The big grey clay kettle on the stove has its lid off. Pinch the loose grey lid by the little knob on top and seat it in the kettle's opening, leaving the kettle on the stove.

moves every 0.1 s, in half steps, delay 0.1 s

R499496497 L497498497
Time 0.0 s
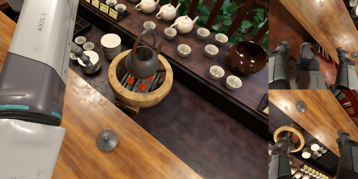C558 R455599331500600500400500493126t500425646i512574647m488574647e467557238 L344595356500600500600500507126t500575645i512426647m488426647e265557307

R502502494499504504500t500506500i500494500m500494500
R506512490496510509500t500512500i500489500m500489500
R513522484494518515500t500511500i500489500m500489500 L499496497
R521530480493524519500t500510499i500490499m500490499
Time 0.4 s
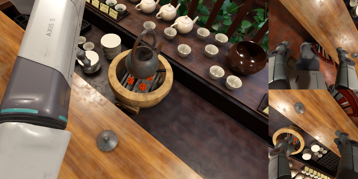C558 R456601330495600498400495498115t500434646i512565647m488565647e468558238 L344595356500600500600500507126t500575645i512426647m488426647e265557308

R524534477491526522500t500507500i500489500m500489500
R522534477491526522500t500506500i500489500m500489500
R523536475491526522500t500505500i500488500m500488500
R523538475491526522500t500506500i500489500m500489500
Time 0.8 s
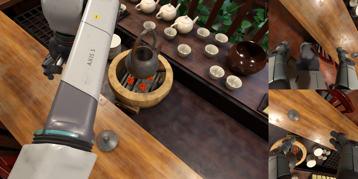C558 R461609325478597494404480518093t500443646i512553647m488553647e471563235 L344595356500600500600500507126t500575645i512426647m488426647e265557307

R523538475491528522500t500507500i500489500m500489500
R523538475491528522500t500508500i500488500m500488500
R525536476490528524500t500509500i500488500m500488500
R523536475490526524500t500509500i500488500m500488500
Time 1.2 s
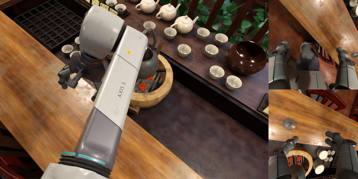C558 R466618321461592495414465538072t500451646i512539647m488539647e473568230 L344595356500600500600500507126t500575645i512426647m488426647e265557307

R523538475491526522500t500509500i500488500m500488500
R523536475491526522500t500509500i500489500m500489500
R523536475491526522500t500511500i500494500m500494500
R522536477491526522500t500512500i500496500m500496500
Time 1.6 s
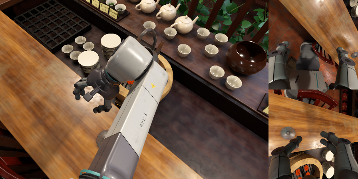C558 R471626316444583498431455557047t500461646i512526647m488526647e474571227 L344595356500600500600500507126t500575645i512426647m488426647e265557308

R523538475489528522500t500512500
R521538474489528522500t500502499i500496499m500496499
R521538474491526522500t500505498i500494498m500494498
R521538474491526522500t500502500i500499500m500499500e510522496
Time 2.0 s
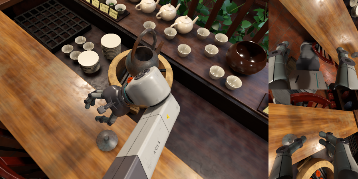C558 R476635311431572505453450572034t500472646i512522646m488522646e474574224 L344595356500600500600500507126t500575645i512426647m488426647e265557308

R523538475491526522500t500507499i500497500m500497500
R523536475491526522500t500510498i500495499m500495499
R521538474491528522500t500500501i500502500m500502500
R519538473491528522500t500498501
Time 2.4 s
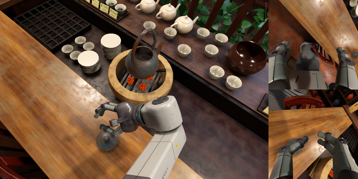C558 R481644306421560515477449583021t500480644i512518646m488518646e476577223 L344595356500600500600500507126t500575645i512426647m488426647e265557307

R519538473490528524500i500505501m500505501
R521538474490526524500
R521540474491526522500
R521540474491528522500e510524502
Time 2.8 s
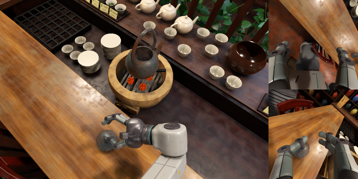C558 R486652301416547528503453588029t500476645i512522646m488522646e477580222 L344595356500600500600500507126t500575645i512426647m488426647e265557308

R519536473491526522500e509526499
R517534474492524520500
R515528478493522517500
R511522483495518513500
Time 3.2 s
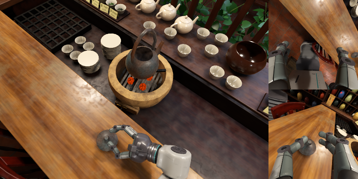C558 R490660296416536541527461588029t500476645i512523646m488523646e478585222 L344595356500600500600500507126t500575645i512426647m488426647e265557308

R507516488496512509500
R503508493498506506500
R501502496499504504500
hold
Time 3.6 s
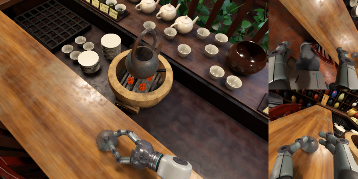C558 R492664295417531547536466587029t500476645i512523646m488523646e479586222 L344595356500600500600500507126t500575645i512426647m488426647e265557308

hold
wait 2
R497494497
R497492497
hold
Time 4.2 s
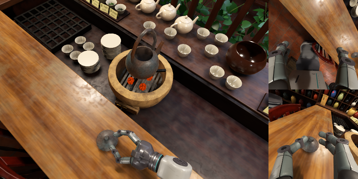C558 R492664294418531548537466586029t500476645i512523646m488523646e479586222 L344595356500600500600500507126t500575645i512426647m488426647e265557308

hold
hold
R485518505
R473538513
R468544515500498500500
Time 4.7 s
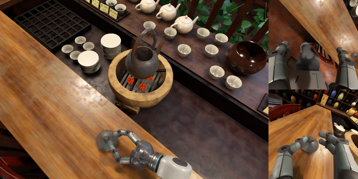C558 R491665295418531548537466586029t500476645i512523646m488523646e479587222 L344595356500600500600500507126t500575645i512426647m488426647e265557308

R471540514
R473532513e508520507
R479520509
R485510505
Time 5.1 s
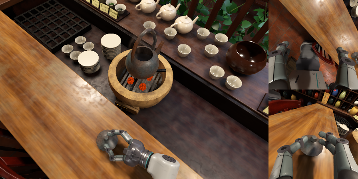C558 R485674298417531547536466587029t500476645i512523646m488523646e481590225 L344595356500600500600500507126t500575645i512426647m488426647e265557308

R490504503
R496500500
hold
hold
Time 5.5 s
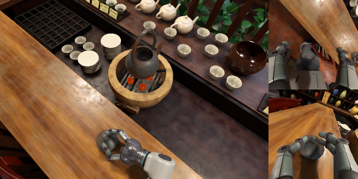C558 R483676299417531547536466587029t500476645i512523646m488523646e481591225 L344595356500600500600500507126t500575645i512426647m488426647e265557308

R500498500
R501500503t500503500i500498500m500498500
R500500500t500505500i500495500m500495500
hold
Rt500505500i500495500m500495500
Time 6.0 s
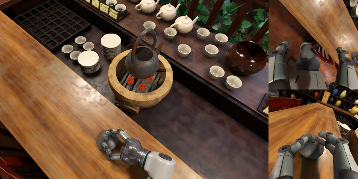C558 R484677300417531547536466587026t500478645i512521646m488521646e482591225 L344595356500600500600500507126t500575645i512426647m488426647e265557308

R498496499t500505500i500495500m500495500
Rt500505500i500495500m500501500
Rt500500499i500495500m500501500
Rt500499500i500495500
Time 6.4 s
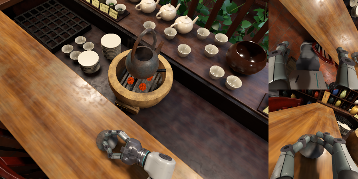C558 R484677300417531547536466587017t500483646i512515646m488518647e482591225 L344595356500600500600500507126t500575645i512426647m488426647e265557308

Ri500495500
Ri500495500
Ri500494500
Ri500494500
Rt500501500i500496499m500499500
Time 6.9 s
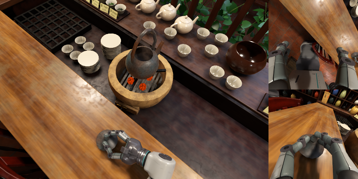C558 R484677300417531547537466587016t500482646i512510648m488519647e482591225 L344595356500600500600500507126t500575645i512426647m488426647e265557308

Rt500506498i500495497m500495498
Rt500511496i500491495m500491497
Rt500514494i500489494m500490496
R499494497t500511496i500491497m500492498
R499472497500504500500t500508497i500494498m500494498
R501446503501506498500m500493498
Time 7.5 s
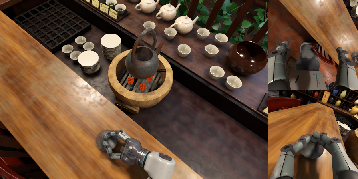C558 R484676300417531547537466587011t500484645i512507646m488517646e482591225 L344595356500600500600500507126t500575645i512426647m488426647e265557308

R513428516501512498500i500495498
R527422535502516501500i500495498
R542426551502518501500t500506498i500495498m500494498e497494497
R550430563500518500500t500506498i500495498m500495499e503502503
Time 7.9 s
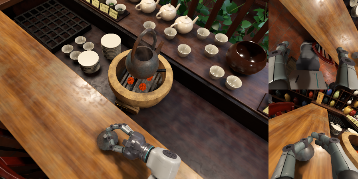C558 R488662305422531555544466583000t500491642i512502644m488511644e478585221 L344595356500600500600500507126t500575645i512426647m488426647e265557308

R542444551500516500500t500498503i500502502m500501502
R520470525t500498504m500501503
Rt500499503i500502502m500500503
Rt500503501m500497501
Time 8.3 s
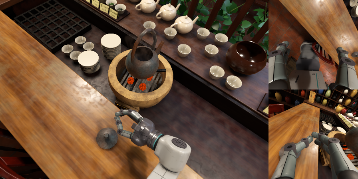C558 R495653314427531561551466579000t500491645i512504646m488510646e478585221 L344595356500600500600500507126t500575645i512426647m488426647e265557308

R496502494500498500500t500495500i500509500m500502500
R491516479500494500500t500489500i500514500m500509500
R483532463500488500500t500484500i500518500m500514500
R476546452500484500500
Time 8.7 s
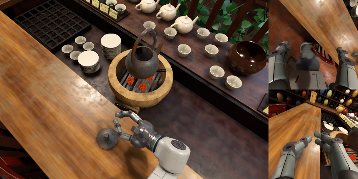C558 R494656312426531559549466580011t500485646i512513646m488513647e478585221 L344595356500600500600500507126t500575645i512426647m488426647e265557308

R473552448500482500500
R476548454500482500500
R480538464500486500500
R486528477500492500500e509518510
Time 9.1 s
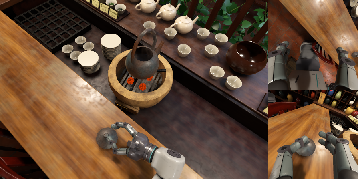C558 R489667302419531549539466586029t500476646i512523646m488522647e480587224 L344595356500600500600500507126t500575645i512426647m488426647e265557308

R489518489500496500500e507516505
R493510495
R494508500
R490514503
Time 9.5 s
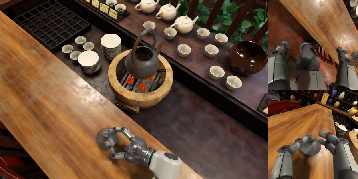C558 R487671300417531547537466587030t500476646i512523646m488523647e481590224 L344595356500600500600500507126t500575645i512426647m488426647e265557307

R484518507
R482518508
R484514507
R488508504
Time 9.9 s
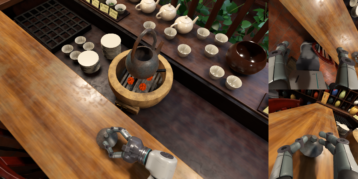C558 R484675301417531547537466587030t500476646i512523646m488523647e482591226 L344595356500600500600500507126t500575645i512426647m488426647e265557308

R493502501
hold
R498498499
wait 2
Rt500504500i500496500m500496500
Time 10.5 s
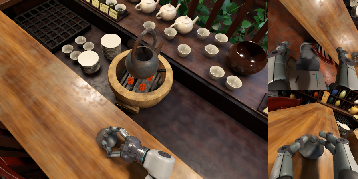C558 R483677302417531547537466587030t500476646i512523646m488523647e482591226 L344595356500600500600500507126t500575645i512426647m488426647e265557308

Rt500505500i500495500m500495500
Rt500505500m500495500
Rt500505500i500495500m500495500
Rt500505500i500495500m500494500
Rt500503500i500495500m500499500
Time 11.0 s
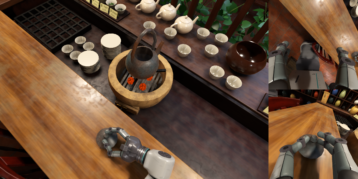C558 R483677302417531547537466587020t500481646i512518646m488518647e482591226 L344595356500600500600500507126t500575645i512426647m488426647e265557308

Rt500500499i500495500
Rt500499499i500495500
Ri500495500
Ri500495500
